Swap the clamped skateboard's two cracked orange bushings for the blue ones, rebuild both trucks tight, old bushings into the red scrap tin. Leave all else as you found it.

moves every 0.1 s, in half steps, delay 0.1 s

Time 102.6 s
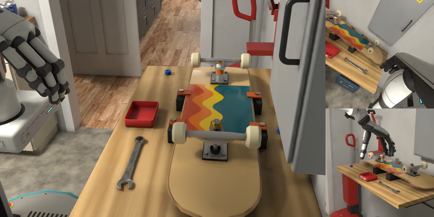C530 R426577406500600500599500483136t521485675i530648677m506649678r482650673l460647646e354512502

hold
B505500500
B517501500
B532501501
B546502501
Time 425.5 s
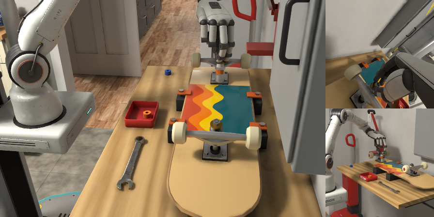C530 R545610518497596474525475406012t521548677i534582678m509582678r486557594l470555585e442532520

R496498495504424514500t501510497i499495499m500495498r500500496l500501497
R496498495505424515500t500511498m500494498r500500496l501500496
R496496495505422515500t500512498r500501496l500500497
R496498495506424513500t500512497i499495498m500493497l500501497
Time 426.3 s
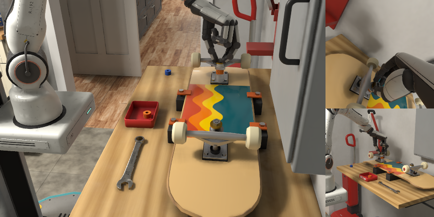C530 R544610518501597477598494479009t522551677i534580678m509582678r486558586l469557578e417516503

R498500496506454508500t499510497i498494498m500493497r500501496l500501497
R498498496504456509500t500509497i498495498r499501497l500501497
R498498496504458509500t500507498i499496499m500495498r499501497
R498498496504458509500t500506498r500502498
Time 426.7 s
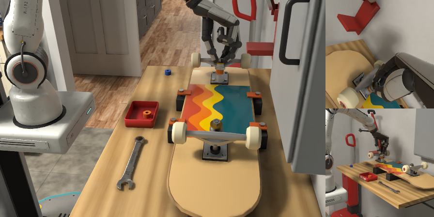C530 R544610518502598479599501516009t521551677i534580678m509582679r486559582l469559574e414515499

R498498496504456509500
R498498496504454509500t499506498i499496498
R498498496505454511500
R498498496505454511500t499507498r499500501
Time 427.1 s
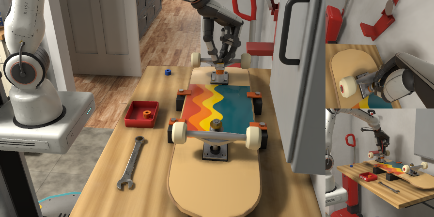C530 R544610517502598481586508550009t521550677i534580678m508582679r486561580l469559573e419516497

R499498498506464508500t500509497i498495498m500493497r499500500
Rt500511497i498494498
R497496499503496501500t500512496
Rt500513496i499494498m500492496r500501499l500500499
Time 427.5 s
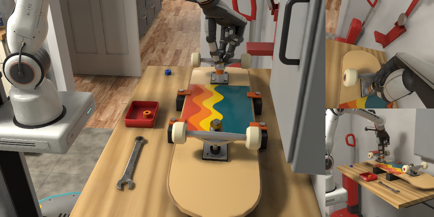C530 R545610517501599483574511567009t521550676i534580678m508581678r485561580l469559573e423517496

hold
hold
hold
R497496499500504500500t500510497i498495498m500493497
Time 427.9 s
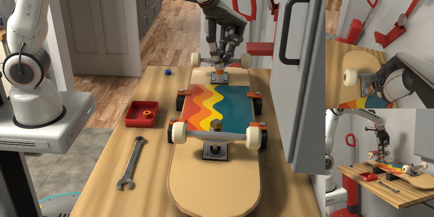C530 R545610517501599483573510567008t521551676i534579678m509581678r486561580l468559572e423517496

R497496499500508500500t500504499i499498499m500498499
R496496500499512498500t500499500i500501500m500501500
R496496500498518496500t500499500i500501500m500501500
R497496499499530494500t501498500i500502500m500502500
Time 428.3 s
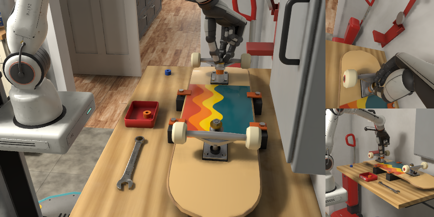C530 R544610517501599483578510562011t521549677i534581678m509582679r486561580l468559572e421516496

R497498499499538492500t501498500i500502500m500502500
R497498499496542491500t500496500i500504500m500504500
R496498500496542491500t500498500i500504500
R496498500498542490500
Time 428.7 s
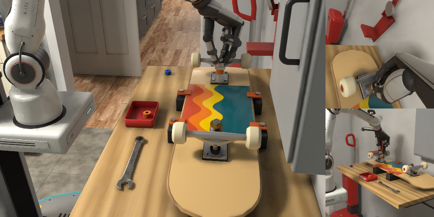C530 R544609517501598482591506541016t521547677i534584678m509585679r486561580l468559572e417515497

R497498499498542490500i500502500m500502500r500497504l501498505
R497498499496542491500m500501499r500498504
R498500501496544491500r500497509l501498508
R498500501495548489500i499500500r500500506
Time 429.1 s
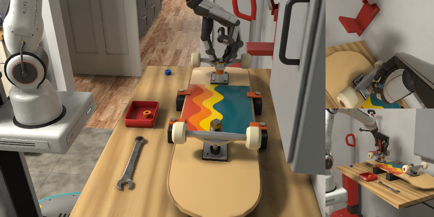C530 R544609518502598481600500510020t521546677i534587678m509587678r486559583l469557576e414515499

R497500499495552489500r500500505l500500504
R497498499494560487500r500500503l501500502
R498498501494570487500r500500503l501500502
R500500500494576485500l501500502
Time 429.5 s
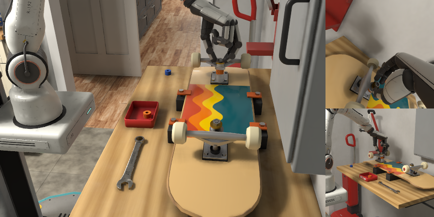C530 R544609518502598479593490465020t521546677i533587678m509587678r486558591l469556582e419517505

R500502500494578485500r500499502l500499502
R498502501494578487500
R498500501494580487500r500499501
R498502501494578487500l501500500
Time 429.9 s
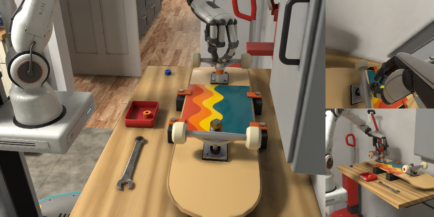C530 R545609518501597476556480420020t521546677i533587678m509587678r486557593l469555584e434525515

R498502501494576487500r500500501
R497504499496556491500
R497504499499524498500
hold
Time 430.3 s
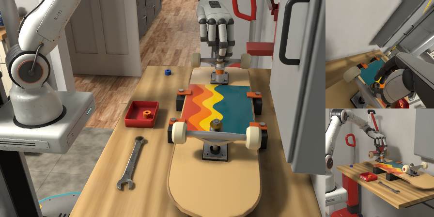C530 R545609518498596474515474405020t521546677i533587678m509587678r486557594l470555584e445534521

hold
R497500499501496502500t500501500i500499500m500499500
R497498499501492502500t500504500i500495500m500495500
R497498497499488503500t500504500
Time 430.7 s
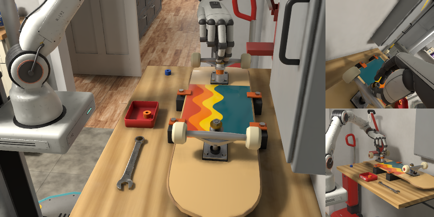C530 R545610518497597474514475404019t521547676i533587678m509587678r486557594l470555584e446535521

R497498497500480504500t500504500i500495500m500495500
R497498497501458508500t500503499i500499499m500500499
R496496495504434514500t501513496i499495498m500495497r500500497l500501498
R493498494505424515500t502524491i498491496m500490495r500500496l501500496
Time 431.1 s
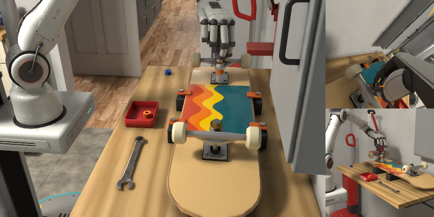C530 R545610518498596474538476411011t522549677i533581677m509583677r486557594l470555584e437527517

R495498493505422515500t502531488i498487495m499487494r500500496l501501496
R495498493504422514500t502531487m499486493r500500496l501501496
R497496493506420513500t502531487i497487495m499485493r500500496l501501496
R498496494506424513500i497487495r500501496
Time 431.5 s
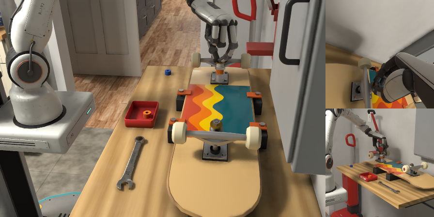C530 R544610518500597475584486447007t523552675i534579677m508582677r486557588l470557579e422518507

R498496494506428513500t501530488r500501496l500501497
R499496494506438513500t501528489r500501496l500501497
R500498496507448510500
R500498496506454508500t500526490i497487495m500488494r499501497l500501497
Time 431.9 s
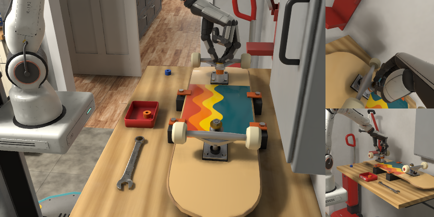C530 R544610518501597477600497494006t523553675i534580677m507581677r486558583l470558575e415515501

R498498496506456508500t500525490i497488495r499501497
R498498496506456508500t500524491i497488496r499502498l500501498
R500498496504458509500
R501498497504460509500t501523492i497489496m501488495r500502499
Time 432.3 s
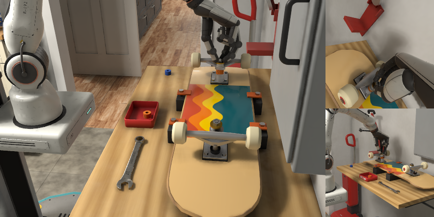C530 R544610517502598480597503523006t522553675i534580677m507582677r486559580l469559573e415515499

R501498497504456509500t501522492m501489495
R499498498504454509500
R499498498505452511500t500520492i497490496m500489494
R499496498506462508500t500520493i497491497m500490495
